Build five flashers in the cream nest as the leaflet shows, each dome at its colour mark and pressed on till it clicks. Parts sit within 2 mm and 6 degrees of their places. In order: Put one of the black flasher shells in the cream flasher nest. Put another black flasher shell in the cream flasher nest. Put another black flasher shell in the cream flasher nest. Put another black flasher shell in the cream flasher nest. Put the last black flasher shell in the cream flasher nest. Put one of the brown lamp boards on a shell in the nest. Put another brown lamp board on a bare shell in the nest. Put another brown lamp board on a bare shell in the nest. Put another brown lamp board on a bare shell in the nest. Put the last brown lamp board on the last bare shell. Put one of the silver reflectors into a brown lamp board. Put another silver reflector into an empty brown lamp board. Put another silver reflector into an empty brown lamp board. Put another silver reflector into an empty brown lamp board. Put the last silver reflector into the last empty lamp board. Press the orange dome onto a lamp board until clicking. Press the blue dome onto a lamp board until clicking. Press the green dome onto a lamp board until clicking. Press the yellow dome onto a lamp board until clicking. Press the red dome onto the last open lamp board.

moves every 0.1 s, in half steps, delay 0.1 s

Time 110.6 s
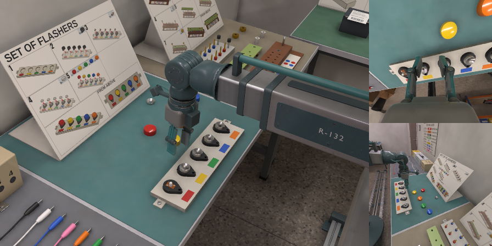C539 R507677447500600500567500574040e527618433

R447500655502484499500
R447500655502484499500
R447500655500486500500
R447500655500486500500
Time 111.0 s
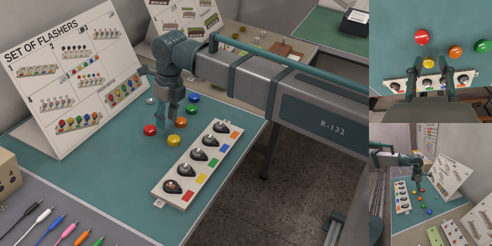C539 R498677472500600500560500580040e517619456

R447502653500486500500
R451512635501486502500
R460522613503488500500
R473526578
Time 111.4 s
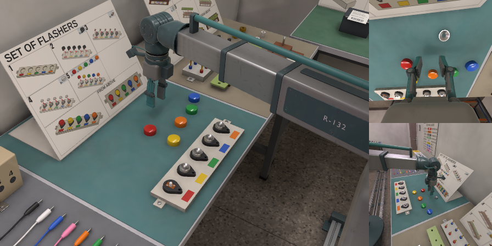C539 R490678497500600499554501584040e507619479

R485522549
R492512523500498500500
hold
hold
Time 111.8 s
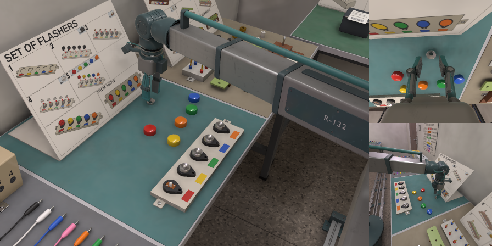C539 R486681507500600500551500586040e503623489

hold
R500510500
R500520500
R500530500
R498530501
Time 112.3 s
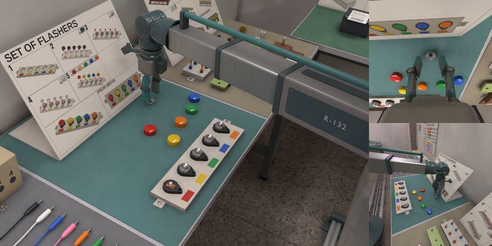C539 R486683507500600500551500586040e503624489

R500524500
R500518500
hold
hold
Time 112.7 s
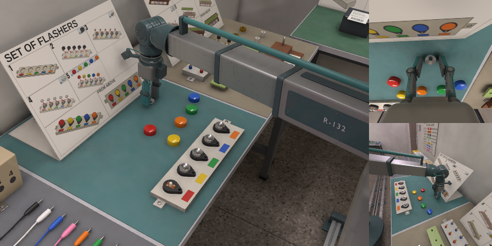C539 R486687507500600500551500586040e503627489

hold
R500500500500500500476
hold
hold
hold
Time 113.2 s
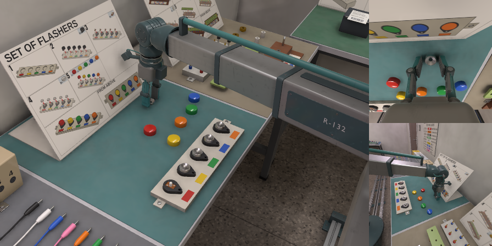C539 R486688507500600500551500586038e503628489

hold
hold
hold
hold
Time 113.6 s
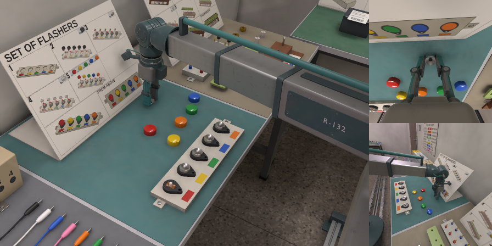C539 R486688507500600500551500586026e503628489

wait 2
R500482500
R500462497
R503442480
R509438456
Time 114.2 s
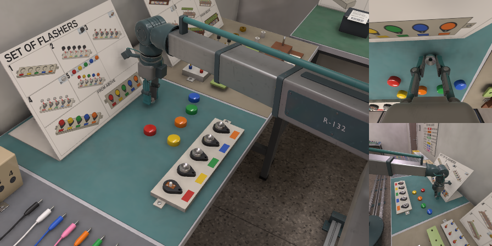C539 R486685507500600500551500586026e503626489

R515450421
R523466388
R528482364
R530492350
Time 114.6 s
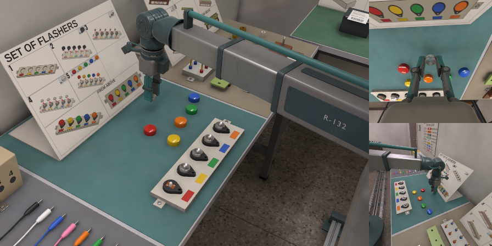C539 R488677497500600500551500586026e505618479

R530498344
R531500342
R532500340
R534500342
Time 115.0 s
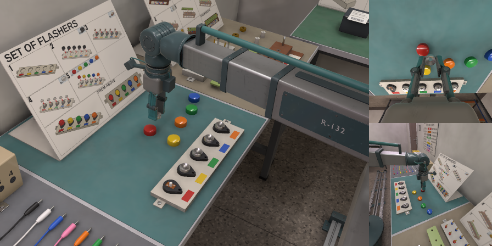C539 R493676472500600500551500586026e512617456

R534500342
R532500343
R531500342
R532502346
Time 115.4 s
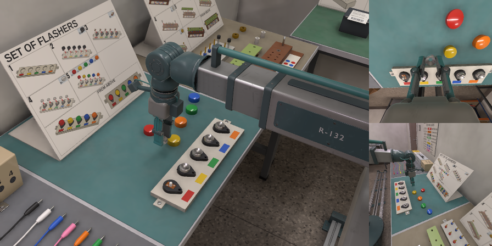C539 R498676447500600501551499586026e519617433

R528504361
R525506386
R515510421
R510512450
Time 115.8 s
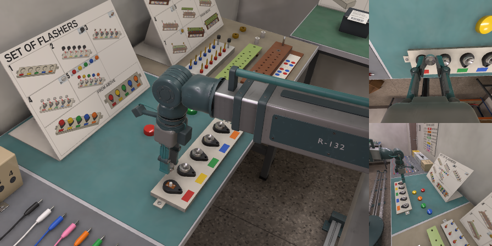C539 R503676423500600501551499586026e525617412

R504510475
hold
hold
hold
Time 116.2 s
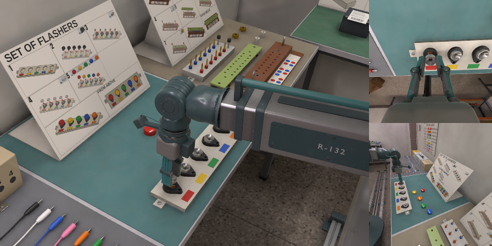C539 R504678417500600500551500586026e526619407

R500508500
R502516499
R500522500
R500522500
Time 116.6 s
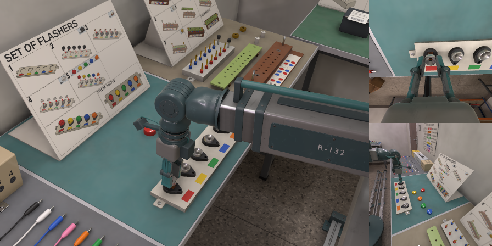C539 R504679417500600500551500586026e526619407

R500518500
R500514500
hold
hold
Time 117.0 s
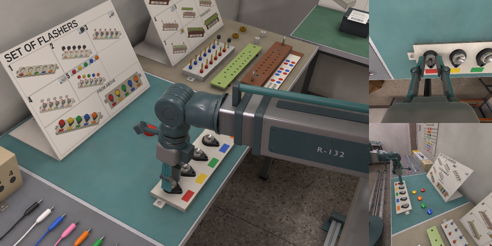C539 R504682417500600500551500586026e526622407

hold
R500502500500500500513
hold
hold
R500500500
